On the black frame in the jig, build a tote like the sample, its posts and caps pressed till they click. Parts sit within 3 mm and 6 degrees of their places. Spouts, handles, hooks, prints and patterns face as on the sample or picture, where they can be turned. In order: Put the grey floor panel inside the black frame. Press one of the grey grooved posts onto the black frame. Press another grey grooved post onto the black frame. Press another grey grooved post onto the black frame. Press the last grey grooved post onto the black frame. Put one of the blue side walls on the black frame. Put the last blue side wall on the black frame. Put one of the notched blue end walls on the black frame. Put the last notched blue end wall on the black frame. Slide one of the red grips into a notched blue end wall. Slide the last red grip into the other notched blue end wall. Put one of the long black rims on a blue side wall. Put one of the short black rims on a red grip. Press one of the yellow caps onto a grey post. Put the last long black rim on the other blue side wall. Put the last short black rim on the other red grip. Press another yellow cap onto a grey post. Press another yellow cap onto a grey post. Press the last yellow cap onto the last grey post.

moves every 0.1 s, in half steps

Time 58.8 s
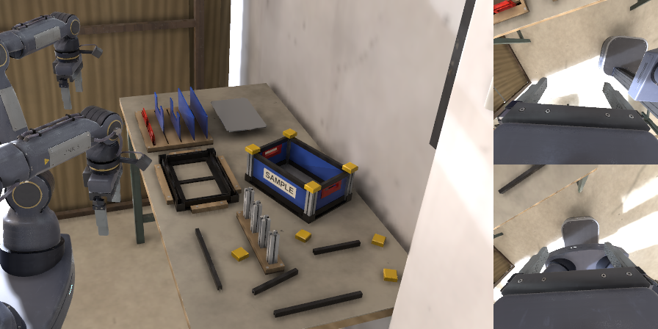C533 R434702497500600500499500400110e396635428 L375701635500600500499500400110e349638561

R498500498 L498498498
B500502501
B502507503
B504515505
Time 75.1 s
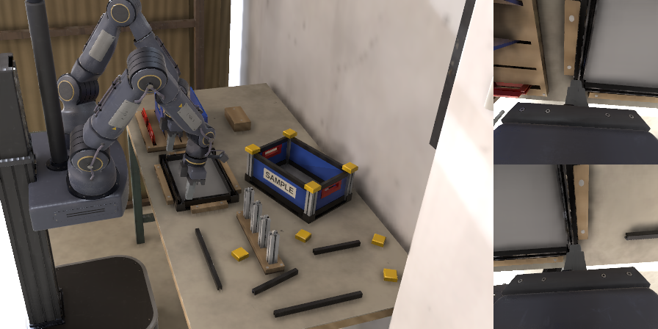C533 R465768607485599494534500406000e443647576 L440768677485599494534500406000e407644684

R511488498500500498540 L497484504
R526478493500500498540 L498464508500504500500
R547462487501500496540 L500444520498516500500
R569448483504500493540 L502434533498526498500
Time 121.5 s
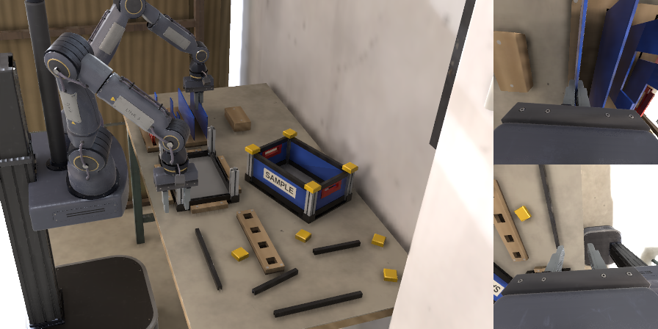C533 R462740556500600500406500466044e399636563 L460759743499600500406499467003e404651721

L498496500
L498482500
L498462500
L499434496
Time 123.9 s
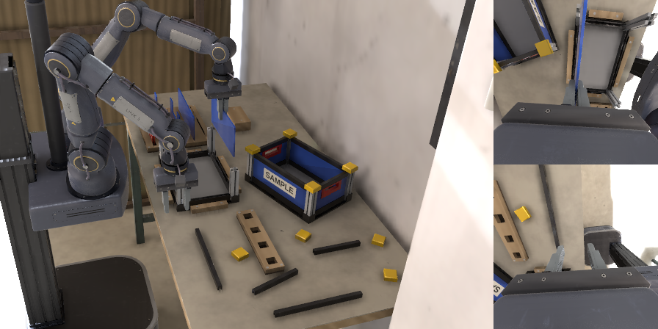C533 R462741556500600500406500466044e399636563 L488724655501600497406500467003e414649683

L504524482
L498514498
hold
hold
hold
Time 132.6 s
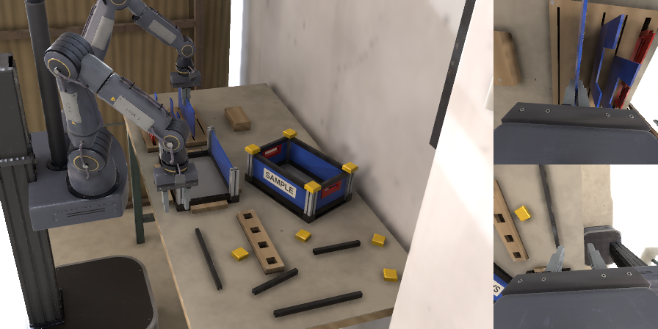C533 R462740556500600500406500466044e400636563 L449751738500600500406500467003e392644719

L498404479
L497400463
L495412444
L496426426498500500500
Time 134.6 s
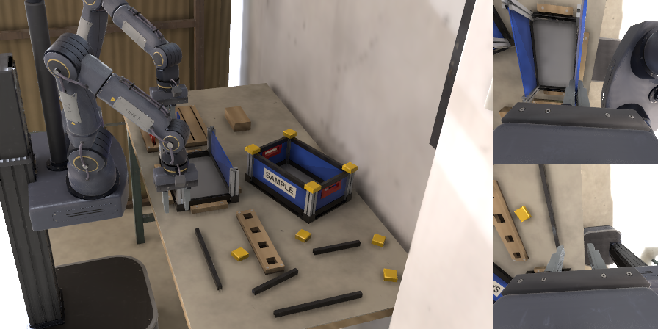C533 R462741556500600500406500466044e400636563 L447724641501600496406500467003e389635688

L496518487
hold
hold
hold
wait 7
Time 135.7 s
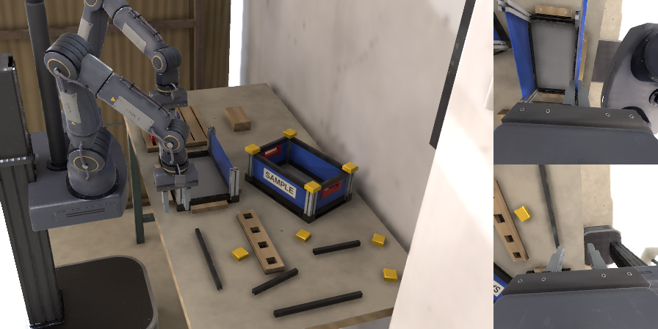C533 R462741556500600500406500466044e400636563 L447726640501600496406500466003e390636687

L498510502
L497520504498502498500
L497520504
L498518502
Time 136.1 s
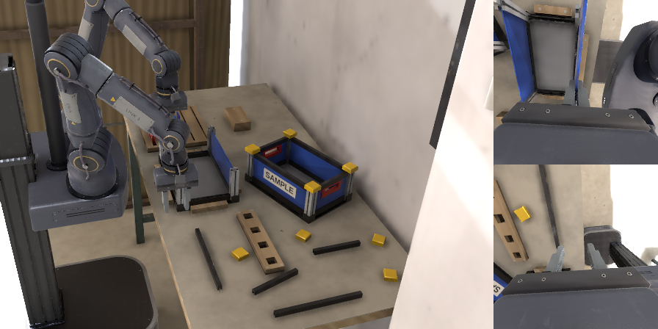C533 R462741556500600500406500466044e400636563 L447729640502600495405500467003e391636687

L497514504
L496512507
L495512505
L498512502502500500500
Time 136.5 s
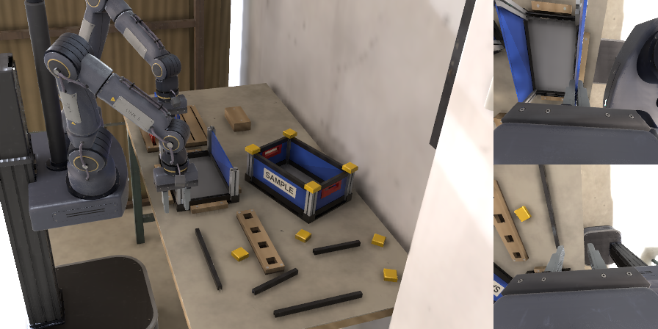C533 R462740556500600500406500466044e400636563 L446733641502600495406500467003e392636687

L498510498504500501500
L499508496506500501500
L498506498
hold
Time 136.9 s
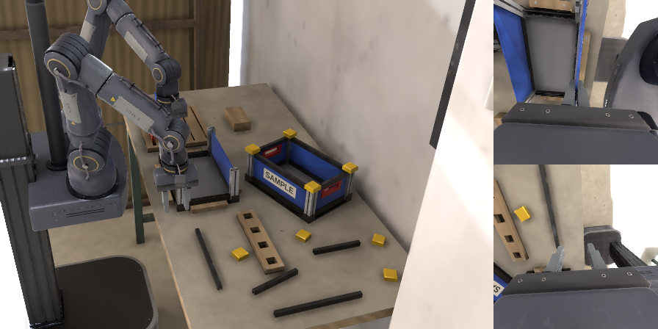C533 R462741556500600500406500466044e400636563 L447735640501600499406501467003e394637684

hold
L498498502
L498502502
L498518500502500500500
L498538500
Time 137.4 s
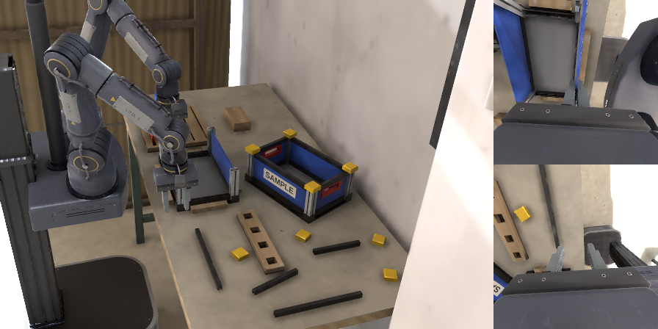C533 R462740556500600500406500466044e400636563 L447737640501600499406501467003e395638683

L498558500
L498570502
L498570502500500500500
L498562502
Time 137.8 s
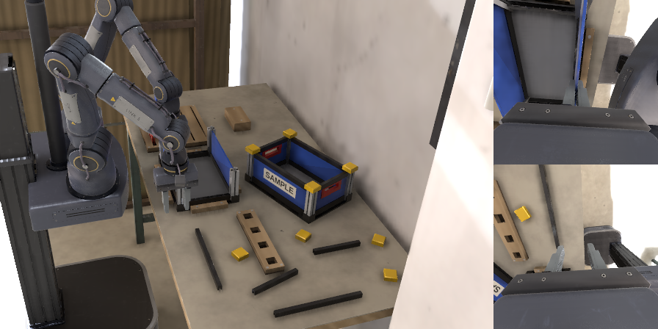C533 R462741556500600500406500466044e400636563 L447750640501600500406500467003e402641679

L498548502
L498538502
L498520502
hold
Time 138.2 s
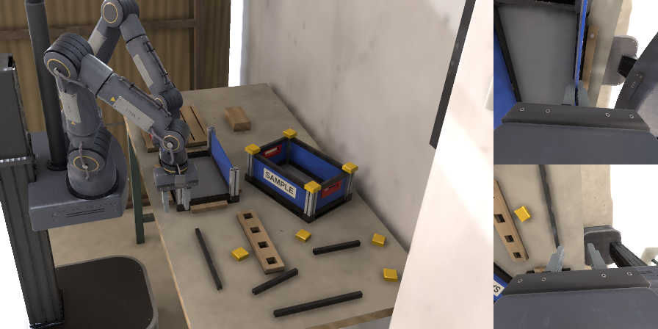C533 R462740556500600500406500466044e400636563 L447759640501600500406500467003e406644676

hold
L498504502500500500523
L498502502e497500493
hold
L496500501
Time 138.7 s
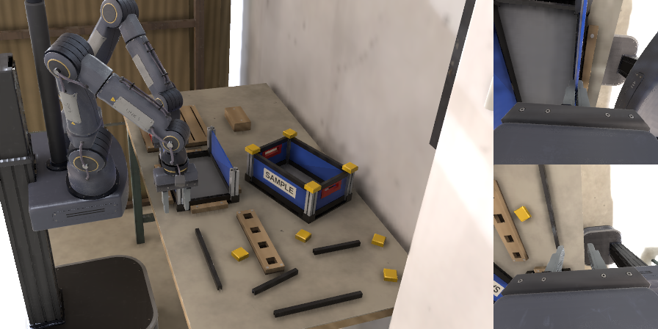C533 R462741556500600500406500466044e400636563 L447759640500600500406500467004e406644675

hold
L498492502
L498478502
L498462502
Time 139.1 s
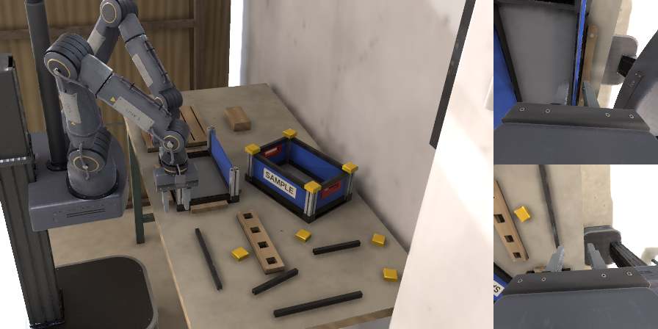C533 R462741556500600500406500466044e400636563 L447758640500600500406500467026e405643676

L497444504
L498436512
L496440542
L491456576
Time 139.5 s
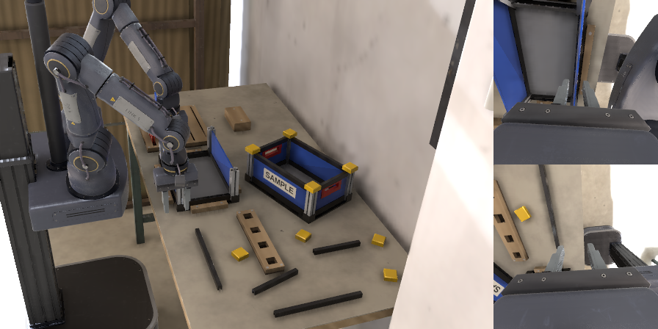C533 R462741556500600500406500466044e400636563 L446745644501600500406501467026e397639683

L489470598
L489480606
L490486610
L489492608
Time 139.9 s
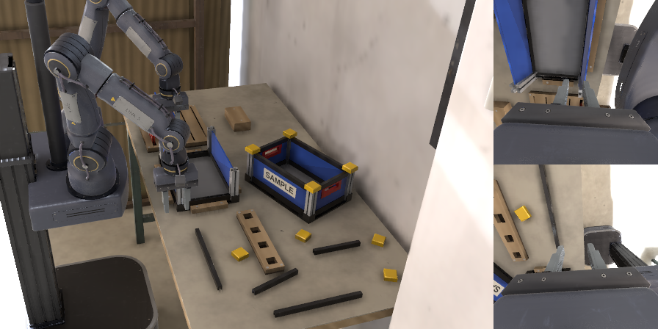C533 R462740556500600500406500466044e400636563 L445740663501600500406500467026e388636697

L488496610
L488496610
L489498608
L491500608
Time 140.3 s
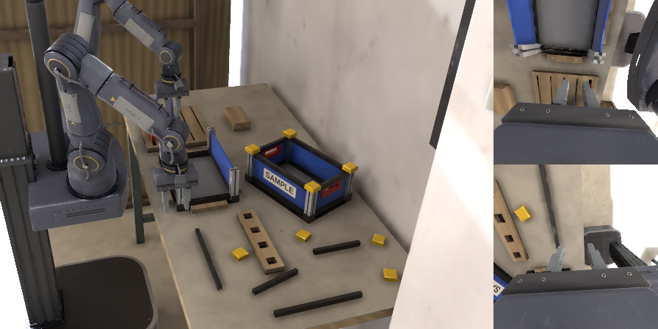C533 R462740556500600500406500466044e400636563 L443739687500600499406500467026e380636707

L491502608
L489508608
L489522606
L491540596e522508515
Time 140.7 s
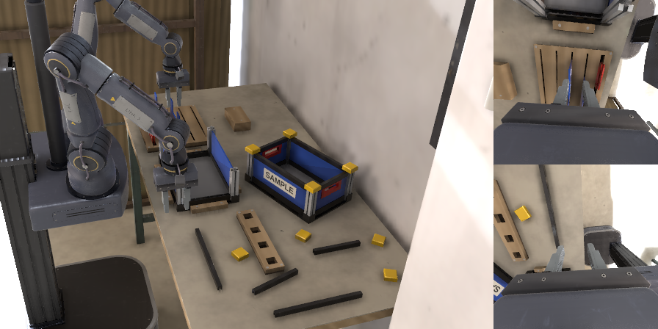C533 R462740556500600500406500466044e400636563 L440742714501600499406500467026e377637713

L492564580
L495582558
L496590532
L498586512
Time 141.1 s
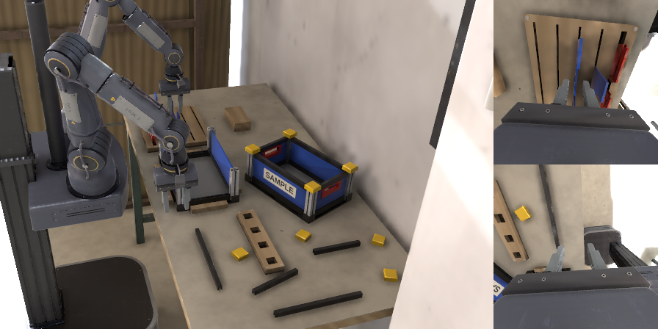C533 R462740556500600500406500466044e400636563 L439759727500600499406500467026e389642717

L498562502
L496538499
L498516500
L498504500500500500500
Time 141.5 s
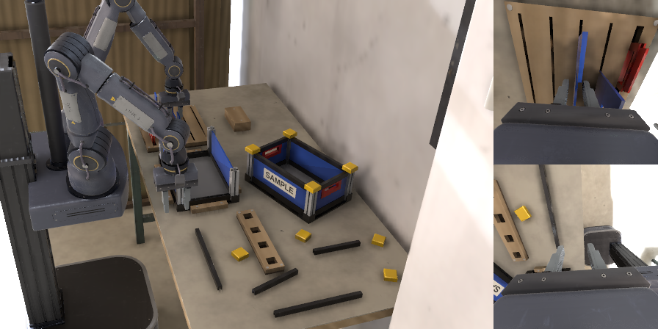C533 R462740556500600500406500466044e400636563 L439769727500600500406500467026e396645719

hold
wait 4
L498500500500500500474
hold
hold
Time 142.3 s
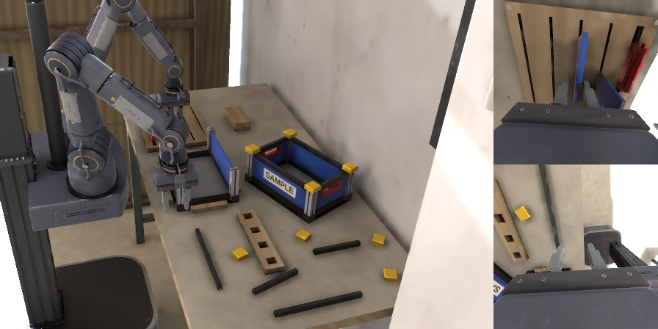C533 R462740556500600500406500466044e400636563 L439769727500600500406500467019e396645719

hold
hold
hold
L500490500
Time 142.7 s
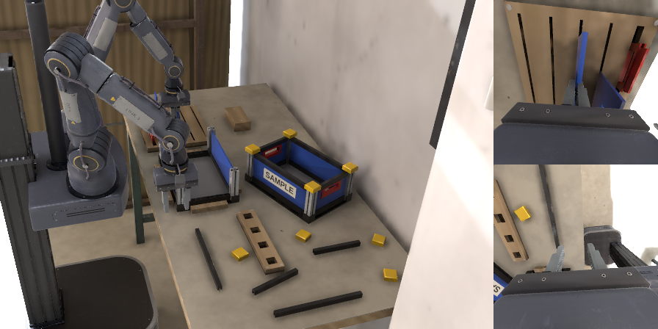C533 R462740556500600500406500466044e400636563 L439769727500600500406500467003e396645719

L498474500
L502452490500496500500
L507434473500490500500
L516428450500480498500
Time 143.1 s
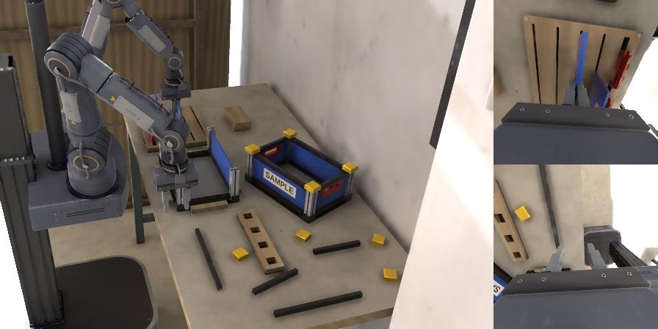C533 R462740556500600500406500466044e400636563 L441757723500600500408500462003e390642716

L522434429498472498500
L527444416498466500500
L530454410498464500500
L531460406498464498500
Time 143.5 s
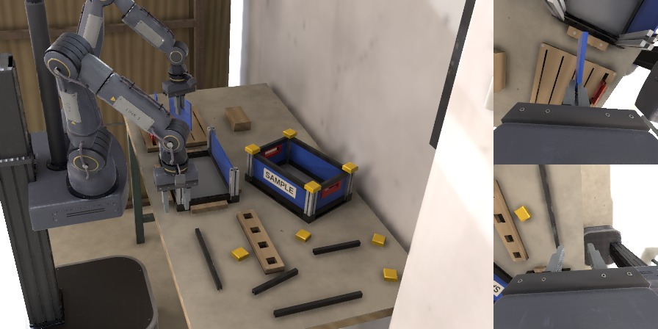C533 R462740556500600500406500466044e400636563 L447746705502600500421501439003e386637708

L529464408498464498500
L528466410498464498500e511494453
L531468408498462498500
L531470408498462498500
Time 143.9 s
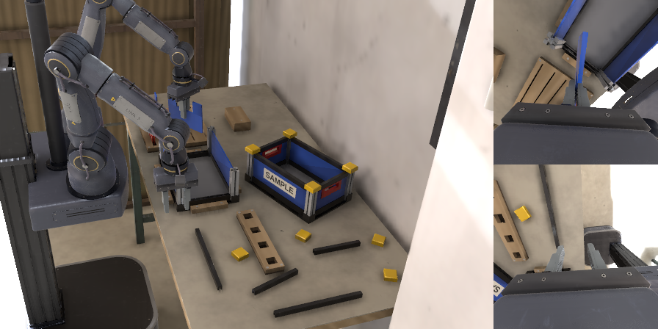C533 R462740556500600500406500466044e400636563 L454739684503600500441502420003e388636698

L531472408498464498500
L529474408498464498500
L529474408498464498500
L530474410498464498500
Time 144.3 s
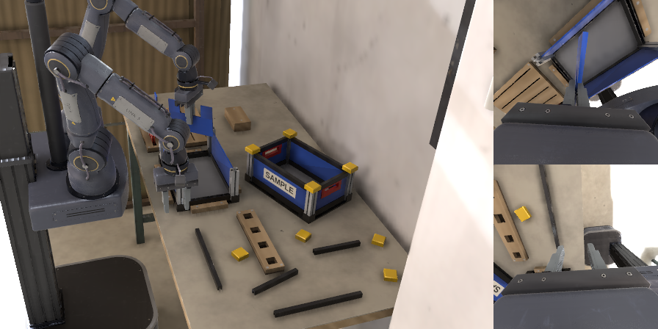C533 R462740556500600500406500466044e400636563 L461734667504600501461502408003e393637687

L531476408498462498500
L528478410498462498500
L528480410496464497500
L528484410496464497500
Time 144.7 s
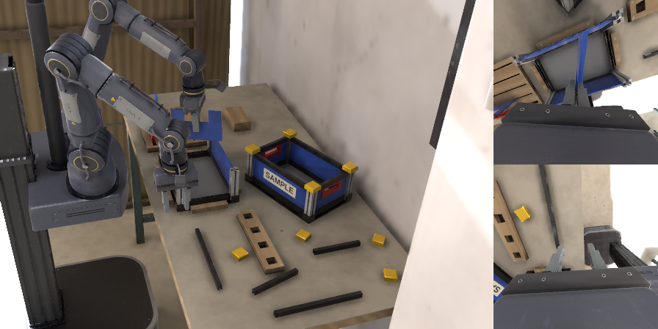C533 R462741556500600500406500466044e400636563 L469728644506600501492501400003e398640674

L530486410498462498500
L530492410498462498500e521534425
L528498410498464498500
L527512416499468496500
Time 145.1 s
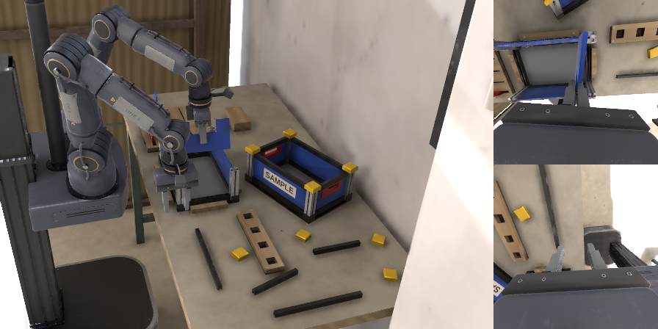C533 R462741556500600500406500466044e399636563 L476727623507600502521501402003e403647658

L522532429498472498500
L516540450498478498500
L507534477
L499522496
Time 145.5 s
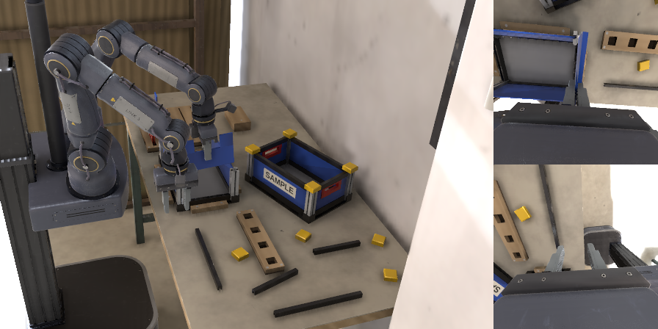C533 R462741556500600500406500466044e399636563 L479735614507600503533500405003e408655648

L498508502500500500500
L498500502
hold
hold
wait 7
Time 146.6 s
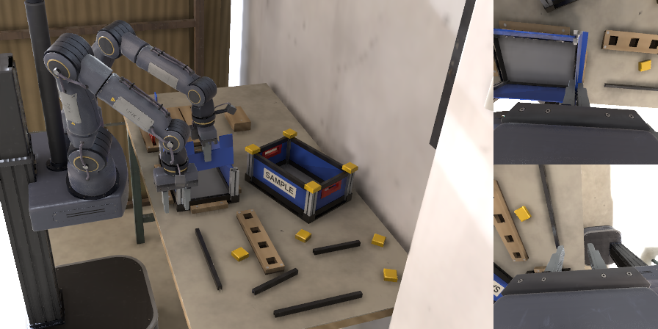C533 R462741556500600500406500466044e399636563 L479736614507600503533500405003e408655648

L498508502
L498516500500498500500
L498518500
L498518502
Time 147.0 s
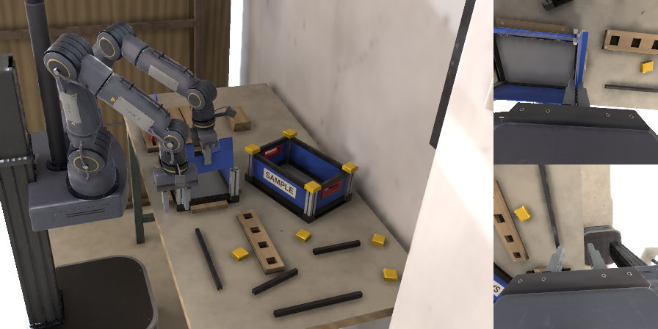C533 R462741556500600500406500466044e399636563 L479739614507600503534501406003e409656647

L494514501
L490512498
L492512498
L498512502498500502500
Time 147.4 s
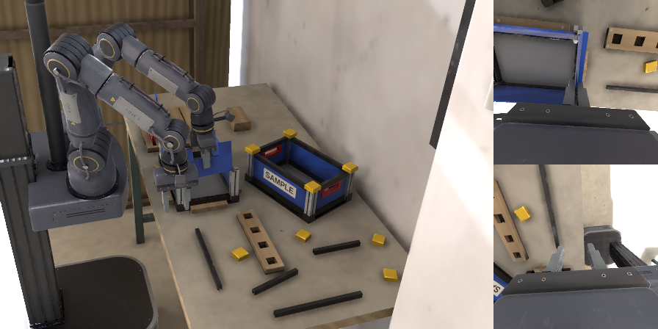C533 R462740556500600500406500466044e399636563 L478742614507600503533501406003e409657647

L500512502496500507500
L502508502496500509500
L502504502496500507500
hold
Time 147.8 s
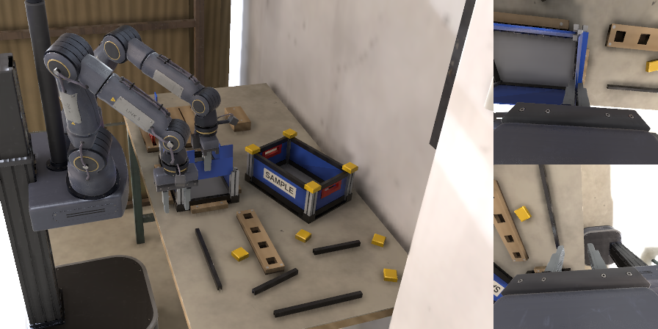C533 R462741556500600500406500466044e399636563 L479745614501600501533500406003e412659648

hold
hold
L498518502500500500500
L500542502500500502500
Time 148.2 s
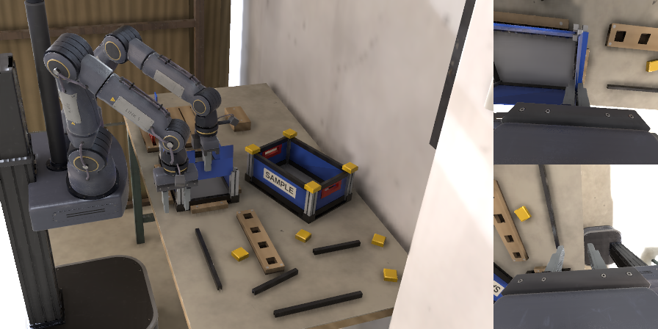C533 R462740556500600500406500466044e399636563 L479746614501600501533500406003e413660648

L500562502
L498570502
L496568501
L498560500
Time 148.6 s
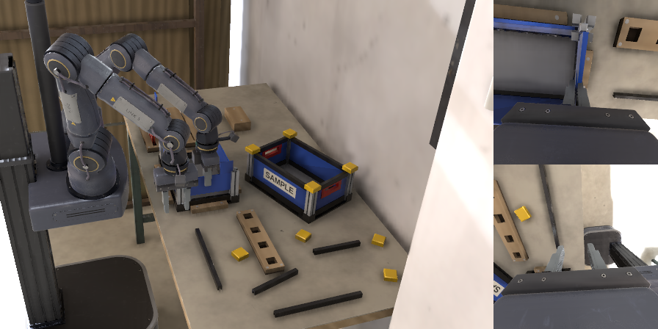C533 R462741556500600500406500466044e399636563 L479761614500600501533500406003e417665646

L498552502
L498540502
L498520502
hold
